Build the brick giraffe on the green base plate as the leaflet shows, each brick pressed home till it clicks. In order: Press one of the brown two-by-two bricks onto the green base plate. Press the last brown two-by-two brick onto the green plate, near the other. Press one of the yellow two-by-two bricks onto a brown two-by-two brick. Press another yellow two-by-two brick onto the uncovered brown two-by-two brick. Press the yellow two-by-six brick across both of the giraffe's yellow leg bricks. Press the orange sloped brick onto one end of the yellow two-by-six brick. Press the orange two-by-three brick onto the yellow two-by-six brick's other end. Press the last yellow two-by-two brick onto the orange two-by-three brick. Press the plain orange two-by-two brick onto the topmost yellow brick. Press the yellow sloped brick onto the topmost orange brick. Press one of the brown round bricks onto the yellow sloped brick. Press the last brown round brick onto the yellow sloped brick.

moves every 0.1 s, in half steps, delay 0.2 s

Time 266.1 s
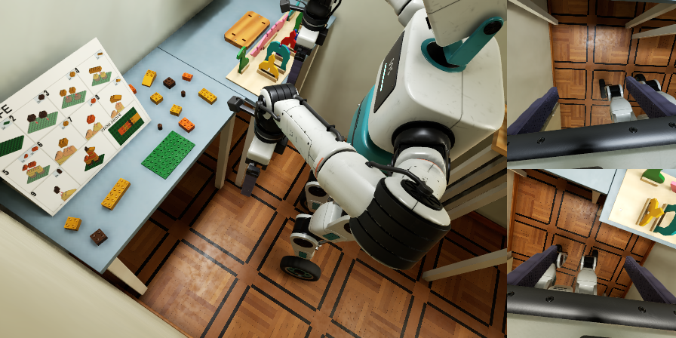C561 R563675429500600500533500594128e598616495 L532676340500600500533500594128e558581276

hold
B500500504
B500500513
B501500526
R499500498 L501500497 B501500540
B501500551
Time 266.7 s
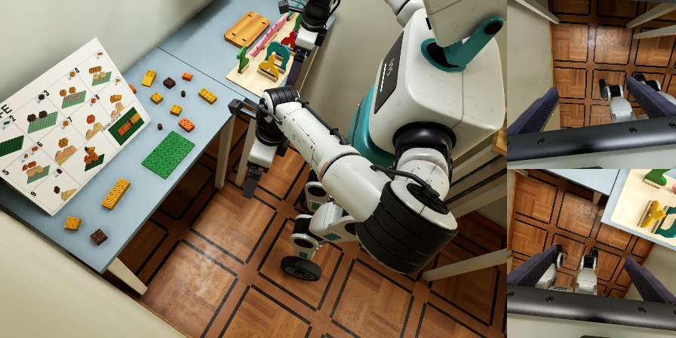C561 R562675427500600500531500595128e596616494 L533676338500600500530500595128e560581275

B501500560
R501500497 B502500567
B502500573
B502500575
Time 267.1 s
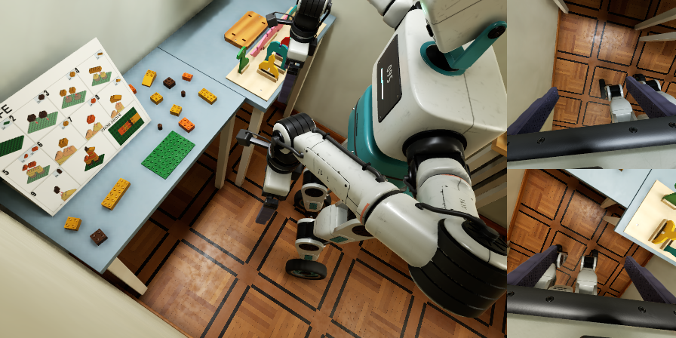C561 R553675414500600500515500599128e578616487 L539676321500600500515500599128e575581264

L502500499 B502500575
L502500499 B502500572
B502500567
B501500559
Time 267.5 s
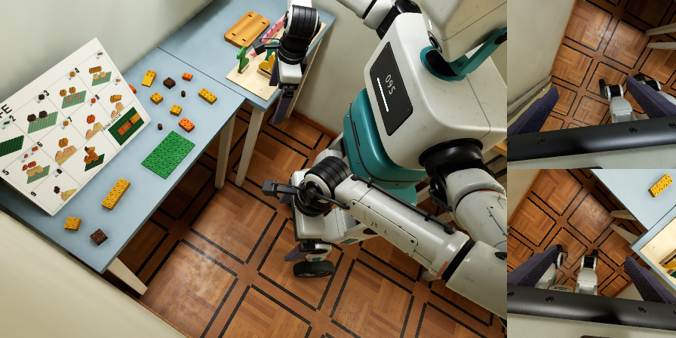C561 R545675393500600500492500600128e553616470 L553676300500600500492500600128e600581253

B501500550
B501500539
R499500503 L498500501 B501500527
B501500514
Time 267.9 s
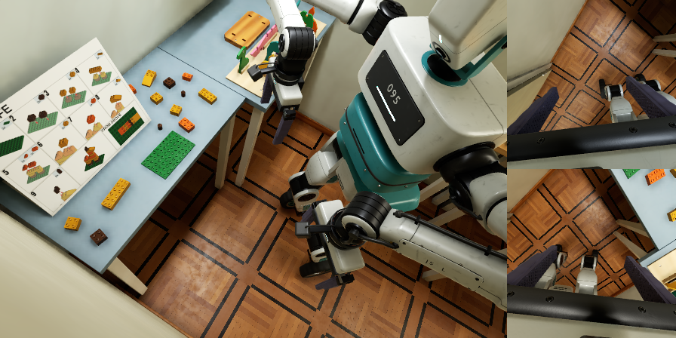C561 R543675378500600500475500597128e536616453 L566676287500600500475500597128e622581248

L498500504 B504500504
B513500501
B526500503
L496502498 B539501505
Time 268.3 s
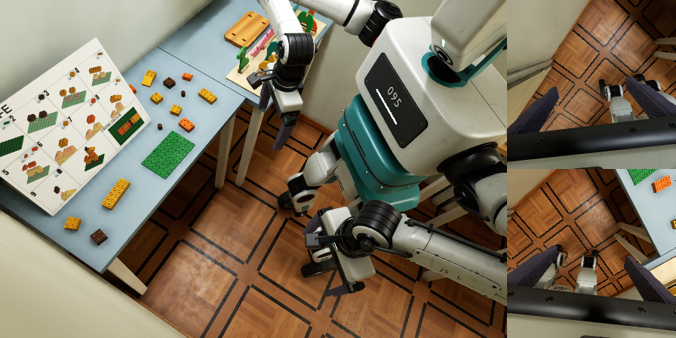C561 R541675374500600500472500596128e531616448 L568676285499600500471500596128e627581248

B549501506
B556500507
B561500508
B563500508
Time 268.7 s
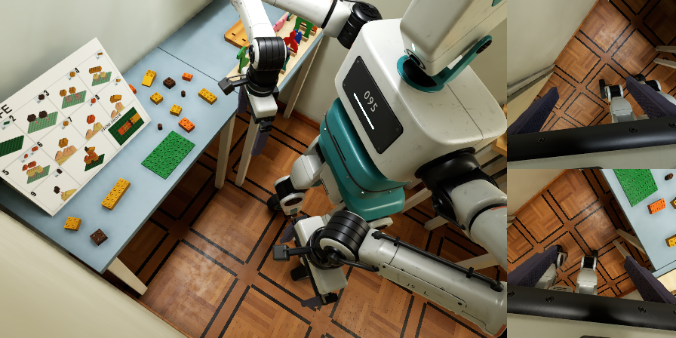C561 R524675367500600500470500595128e516616442 L552676278500600500470500595128e614581243

B562501508
B558501507
B551500506
B542500505
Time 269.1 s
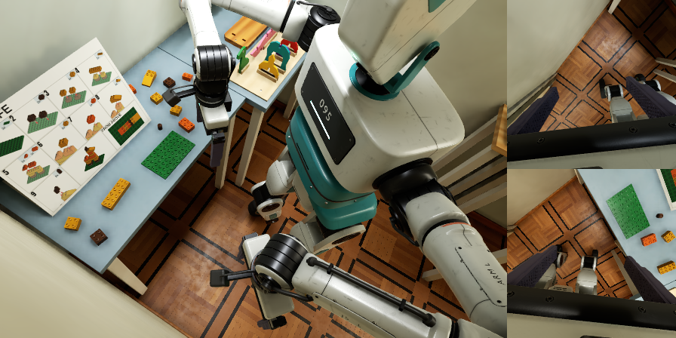C561 R498675357500600500468500595128e488616431 L528677268500600500468500595128e591581235

B531500504
B518500503
hold
R504498502
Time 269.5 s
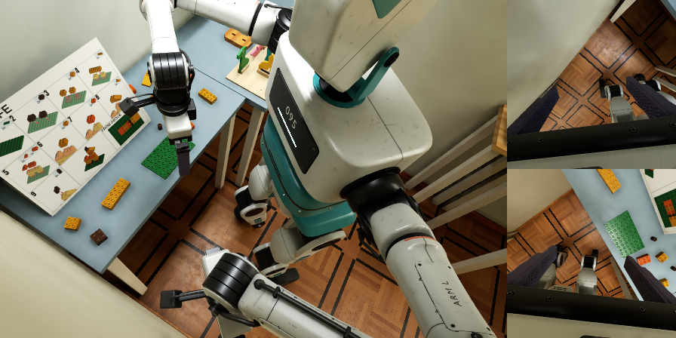C561 R482675350501600500467500594128e469616423 L513677262500600500466500594128e575581228

hold
hold
hold
hold
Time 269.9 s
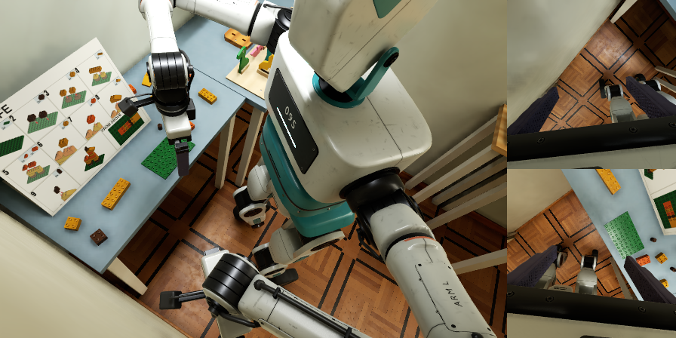C561 R482675350500600500466500594128e467616423 L513676262500600500466500594128e574581228

hold
R486512487500500500460
R467528475500498500460
R449544458498492505460
R434554448496484509500
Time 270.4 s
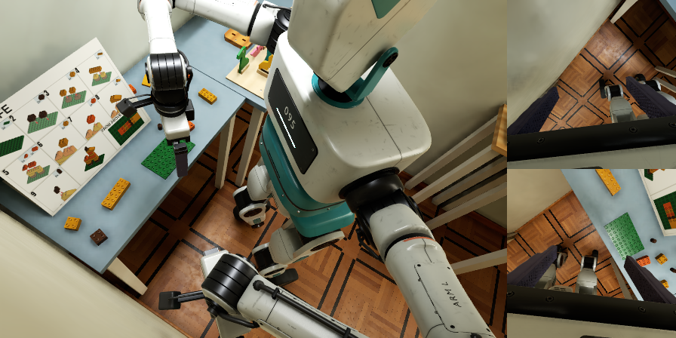C561 R481676349500600500466500594128e467617422 L513676262500600500466500594128e574581228

R428560442494480513460
R424562439493478516460
R423560438491476517500
R423560438490474515500
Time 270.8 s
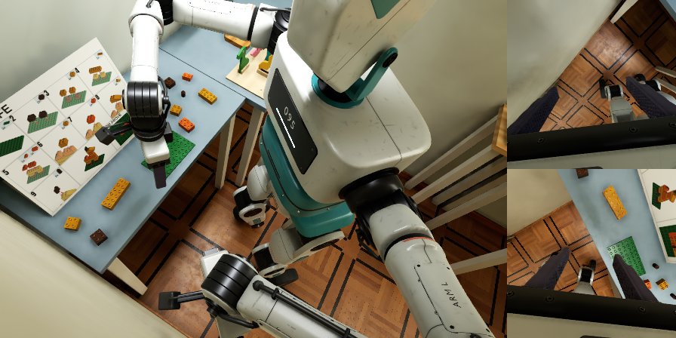C561 R468687338496600498457500590076e465623415 L513677262500600500466500594128e574581228

R425560437490476515500
R426560438488476516500
R425560437487476514500
R426562438489476513500
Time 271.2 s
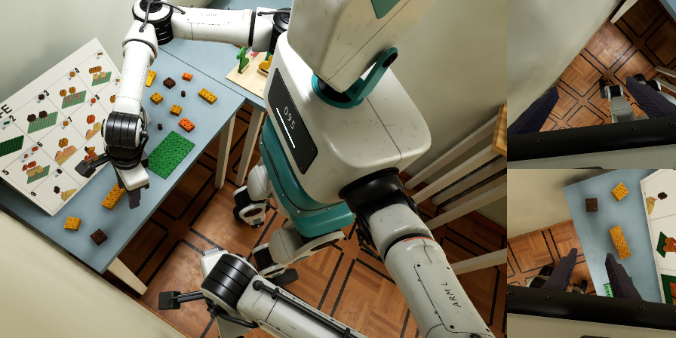C561 R451700325487599491442500581054e465629406 L513676262500600500466500594128e574581228

R432562442491480512500
R442560450492486509500
R462552469494492506500
R482540485
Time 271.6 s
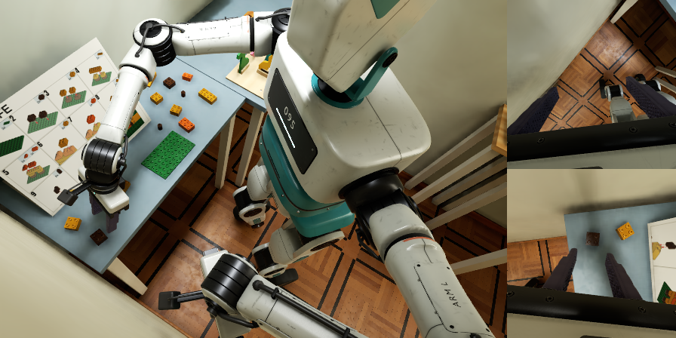C561 R436714312481596481429500570054e467637397 L513677262500600500466500594128e574581228

R494520494
R498506497
hold
hold
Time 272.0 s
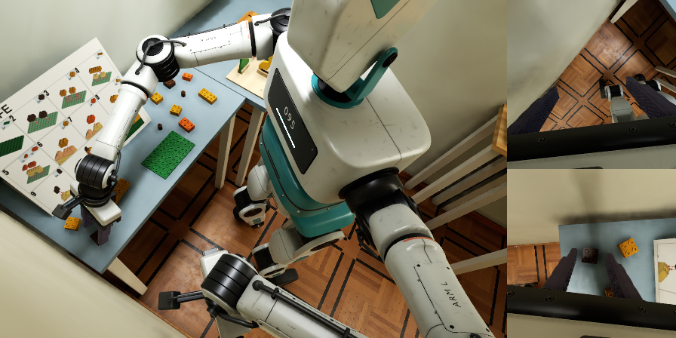C561 R431723307480595478426500568054e468642392 L513677262500600500466500594128e574581228

R502520499
R502538496498500501500
R502538496
R500524500
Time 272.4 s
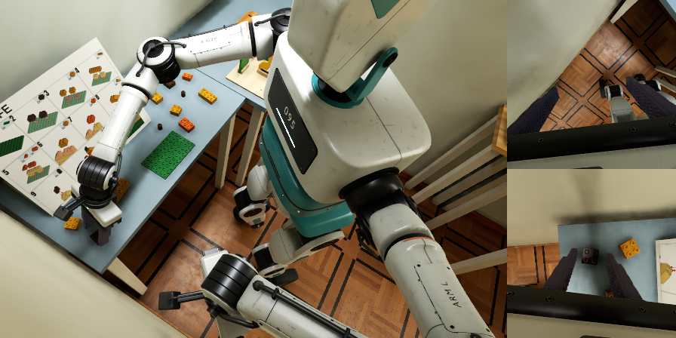C561 R431727307479595477426500568054e469644391 L513677262500600500466500594128e574581228

R500512500
R500504500
hold
R500500500500500500466
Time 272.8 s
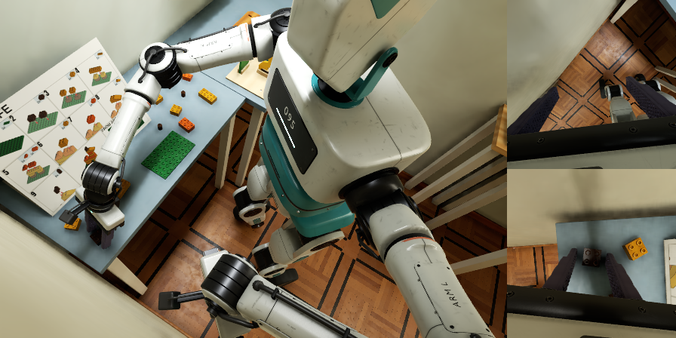C561 R431730307479595477426500568054e470646390 L513677262500600500466500594128e574581228

hold
hold
hold
hold
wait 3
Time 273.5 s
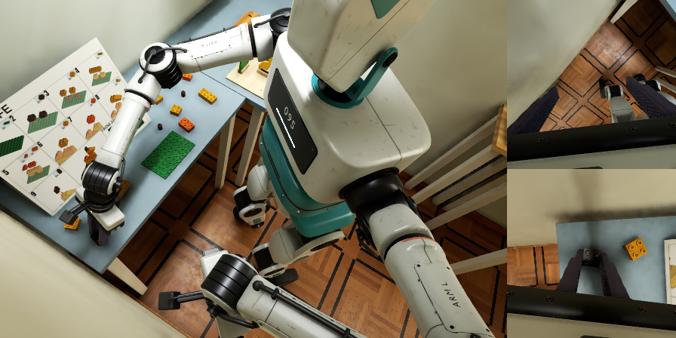C561 R431730307479595477426500568031e470646390 L513677262500600500466500594128e574581228

R502480503500500500490
R504462511500504500500
R517458539500520500500
R533464566502538499500
R543478588502554499500
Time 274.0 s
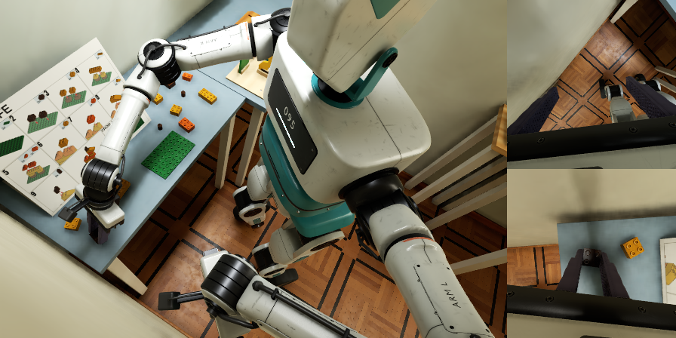C561 R431726308478595477427500569031e469644392 L513677261500600500466500594128e574581228

R548490601499564498500
R550496605499570498500
R553498606502570499500
R553498606502570499500
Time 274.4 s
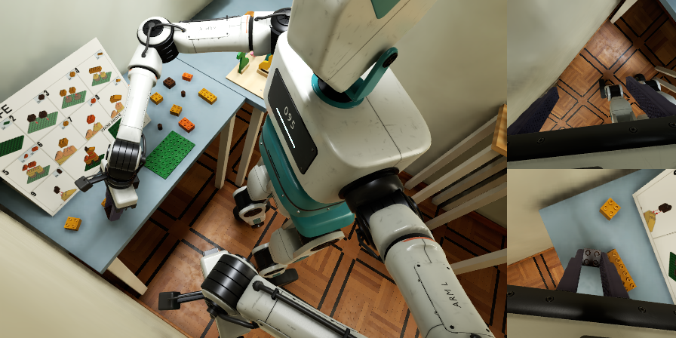C561 R440721325471595486457500590031e467640408 L513677262500600500466500594128e574581228

R555498605502572499500
R555498605501572497500
R555500605501568497500
R553506598502556499500
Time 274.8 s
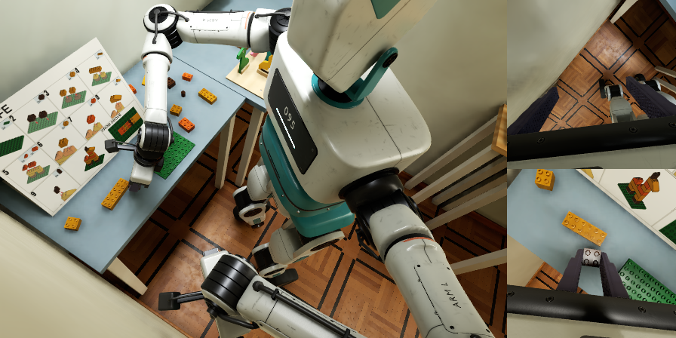C561 R452720348468595502508501600031e469642420 L513677262500600500466500594128e574581228

R546512585502540499500
R530520557502522499500
R516524528502508499500
R506518510
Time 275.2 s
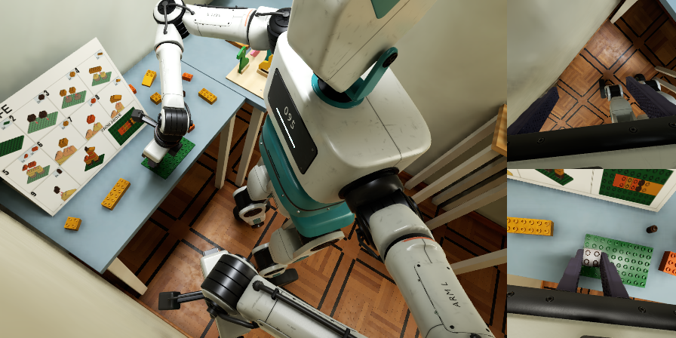C561 R462721368472595514548501588031e473644433 L513677262500600500466500594128e574581228

hold
hold
R500500500
R500502500
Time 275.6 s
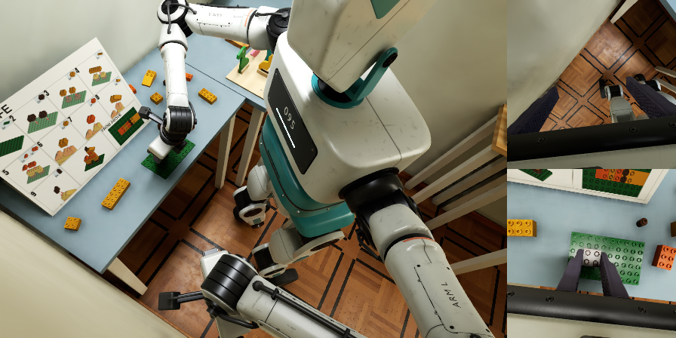C561 R464724372473595516551500586031e474645435 L513676262500600500466500594128e574581228

R502508499
R504516500
R504514500
R502510499
R500508500
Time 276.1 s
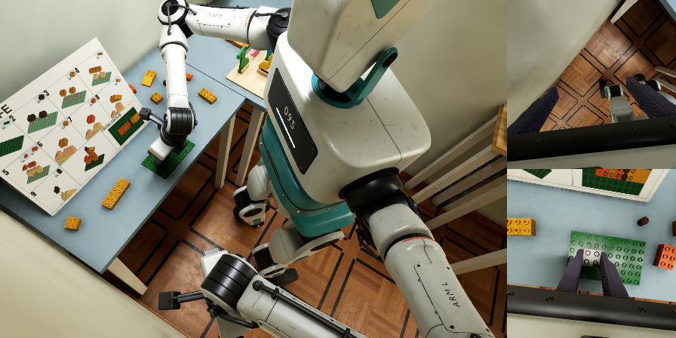C561 R465726372473595516551500586031e474646435 L513677262500600500466500594128e574581228

R500510500
R498518501499500498500
R498528501
R498530501
